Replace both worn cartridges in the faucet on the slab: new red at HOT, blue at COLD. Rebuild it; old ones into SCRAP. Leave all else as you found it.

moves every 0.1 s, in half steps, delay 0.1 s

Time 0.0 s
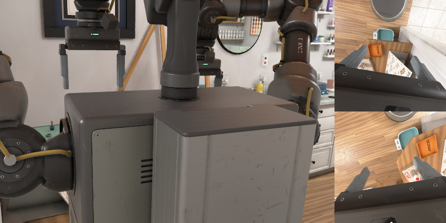C513 R525552499500600500407500462110e585482482 L458533439500600500407500463110e407462392

hold
R500494500 L500494500
R500482500e500482500 L500482500e500482500
R500466500e500464500 L500466500e500464500
R500452498e500454500 L500452498e502454498
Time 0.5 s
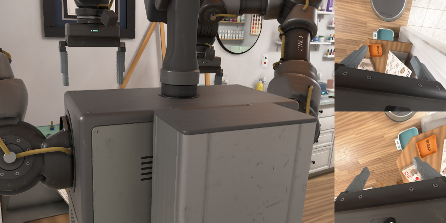C513 R525548499500600500407500463110e585478482 L458529439500600500407500463110e407458392

R500448498e499454496 L500448498e503454495
R500450500e500454498 L500450500e504456497
R500454500e500456500 L500456500e502456500
R500458500e500458500 L500460500e500458502
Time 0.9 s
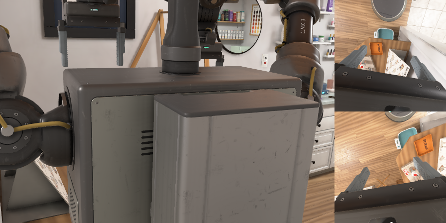C513 R525538499500600500407500462110e585469482 L458518439500600500407500462110e408449391

R500464500e500460502 L500464500e497460505
R500478500e501470506 L500476500e493468507
hold
hold
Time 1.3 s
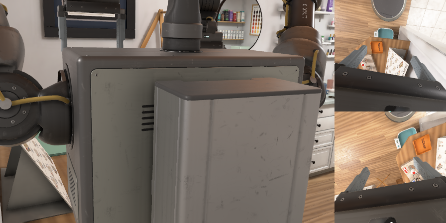C513 R525533499500600500407500462110e585463482 L458513439500600500407500463110e407442392

hold
hold
hold
B498500497
B491500487
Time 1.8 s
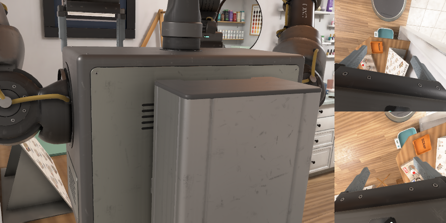C513 R525533499500600500407500463110e585463482 L458513439500600500407500463110e407443392

B481500472
R507496495 B471501456
L511496490 B463502442
B456503432
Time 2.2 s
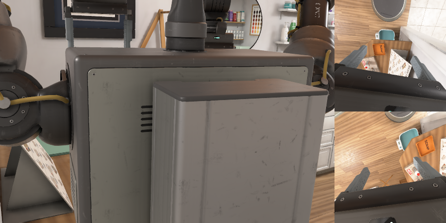C513 R538533489500600500404500471110e601463461 L466513436500600500404500471110e413443394

R505498493 B453503429
B451503428
B453503430
B457503436
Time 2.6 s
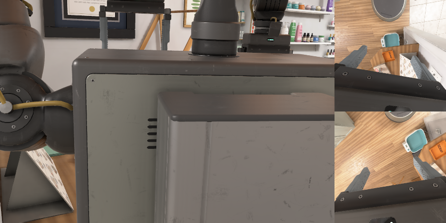C513 R568533460500600500400500492110e622463421 L486513423500600500400500492110e425443394

B463502446
B472501460
B482501475
R493502509 L493502509 B494500489
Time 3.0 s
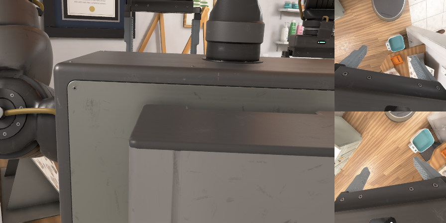C513 R583533436500600501400500507110e631463394 L497513411500600500400500507110e431443392

B503500495
B511500492
B517500485
B524500479
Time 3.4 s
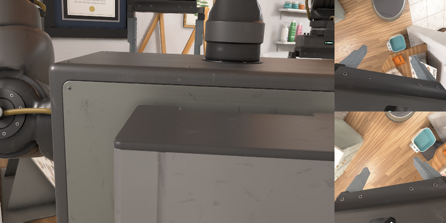C513 R584533437500600500400500509110e632463396 L497513415500600500400500509110e432443398

B530500473
B536499467
R501502504 B543499461
B548498459
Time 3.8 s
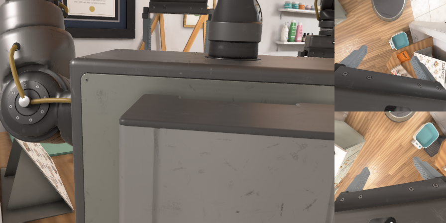C513 R593533443500600500401500516110e636463398 L505513426500600500401500516110e437443413

B553498455
L504500501 B558498450
B562497448
R502500500 B566497443
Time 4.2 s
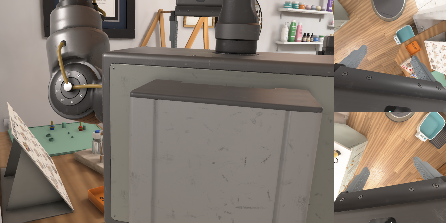C513 R612533455500600500405500530110e650463405 L522513452500600500405500530110e457443453

B569496441
B571496440
B574496437
B574496438
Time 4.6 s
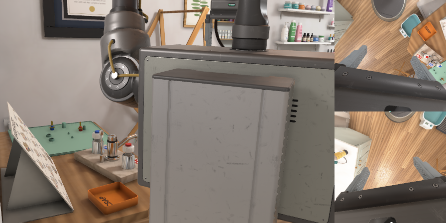C513 R636533465500600500411500547110e665463409 L547513478500600500411500547110e483443491

B575495436
B576495436
R504500497 B574496439
B574496439
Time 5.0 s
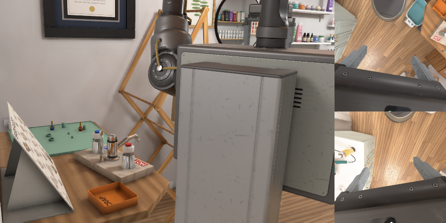C513 R664533471500600500422500562110e682463410 L579513500500600500422500562110e519443525

B570496440
B569496441
B566496445
B562496448
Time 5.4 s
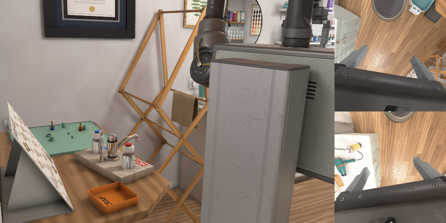C513 R688533472500600500433500574110e694463409 L608513515500600500433500574110e547443545

B558497452
B554497457
B548498460
R498500500 B542498465
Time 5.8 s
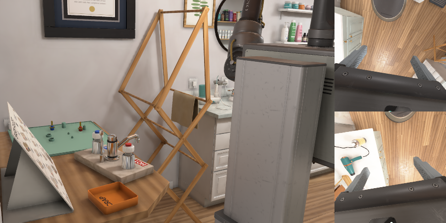C513 R710533470500600500444500583110e706463407 L638513523500600500444500583110e582443563

B536498470
B530499475
B523499482
R496498501 B517499487
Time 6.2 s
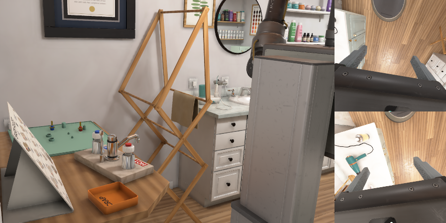C513 R725533466500600500453500588110e716463404 L658513526500600500453500588110e608443572

B511499491
L494500501
hold
hold
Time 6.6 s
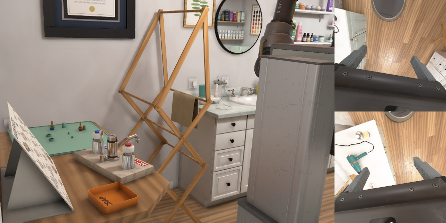C513 R728533466500600500454500589110e717463404 L663513528500600500454500589110e611443573

L498498498
hold
hold
hold
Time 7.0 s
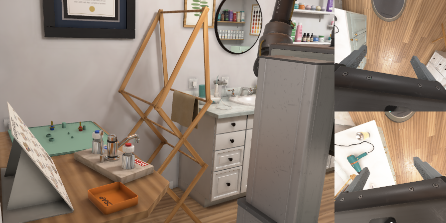C513 R728533466500600500454500589110e717463404 L662513527500600500454500589110e611443573

hold
hold
B500500500
B501500503
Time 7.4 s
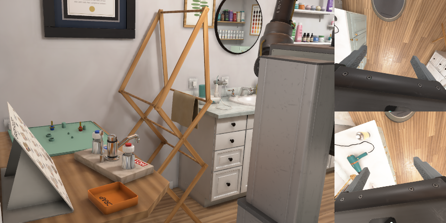C513 R728533466500600500454500589110e717463404 L662513527500600500455500589110e612443573

B503500506
B505500511
B507500516
B509500521
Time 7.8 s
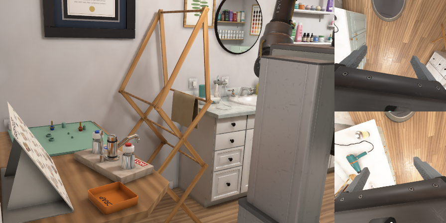C513 R729533468500600500453500588110e720463407 L663513529500600500453500588110e611443574

B511500525
R500500502 B512500528
R500500502 B514500532
B516501536
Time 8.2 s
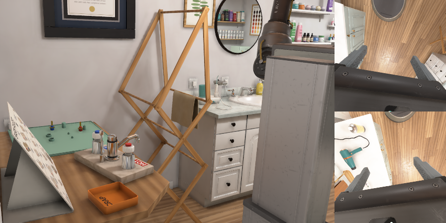C513 R733533479500600500447500585110e729463418 L663513535500600500447500585110e608443577

B518501541
B519501544
L499500504 B521501547
L498500502 B523501551
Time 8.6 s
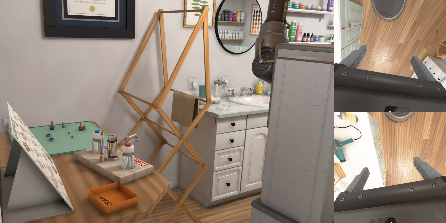C513 R738533497500600500438500578110e741463437 L662513545500600500438500578110e602443580

R498500502 B525502555
B526502560
B527502562
B529502564
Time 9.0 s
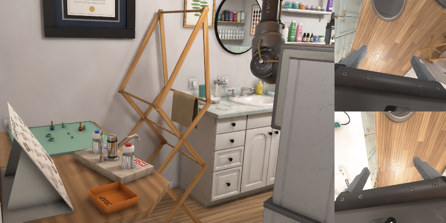C513 R741533523500600500426500568110e754463465 L659513558500600500426500568110e594443584

B531502567
B532503570
B533503573
B534503573
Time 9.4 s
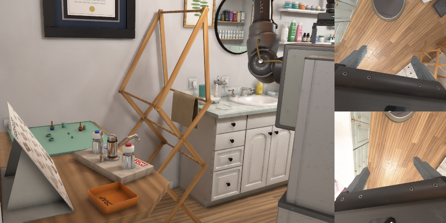C513 R740533555500600500415500552110e764463502 L652513573500600500415500552110e583443586

L496500501 B535503575
R498500502 B535503576
B537504580
B539504581
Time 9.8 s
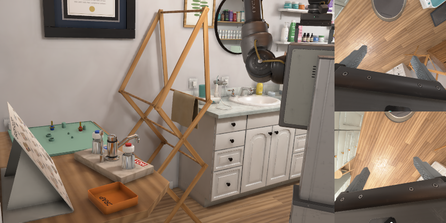C513 R732533586500600500406500535110e766463534 L642513587500600500406500535110e574443587

B539504581
B540504581
B540504584
B541504584
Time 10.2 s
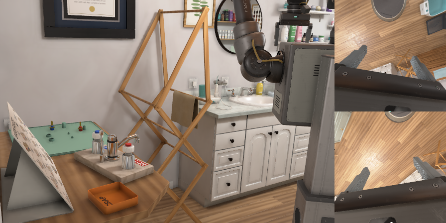C513 R711533628500600500400500508110e756463592 L624513604500600500400500508110e557443583

B541504586
B541504586
B541504587
R498498498 B542504588
